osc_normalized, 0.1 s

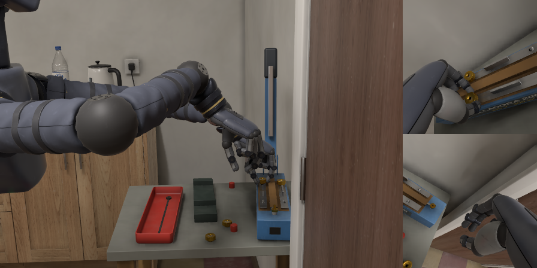R 590 -178 202, 0 0 -100, 97 -23 0, 11, tips 15 34 125, 23 59 125, 7 60 126, -10 40 66, -21 39 60. L 700 62 80, 6 0 -100, -100 5 -6, 6, tips 17 -33 124, 15 -63 125, 7 -45 63, -10 -43 57, -22 -41 51. Base. Camera 375 -1163 525, 13 96 -24, 99 -14 -2

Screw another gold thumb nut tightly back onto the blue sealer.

[0.000, 0.000, 0.000, 0.000, 0.000, 0.000, 0.77, 0.000, 0.000, 0.000, 0.000, 0.000, 0.000, 0.000, 0.000, 0.000, 0.000, 0.000, 0.000, 0.000, 0.000, 0.000, -0.004, 0.004, 0.006, -0.003, -0.009, -0.246, 1.00, 0.000, 0.000, 0.000, 0.000, 0.000, 0.000, 0.000, 0.000, 0.000, 0.000, 0.000, 0.000, -0.002, -0.006, 0.001, 0.000, 0.000, 0.000]
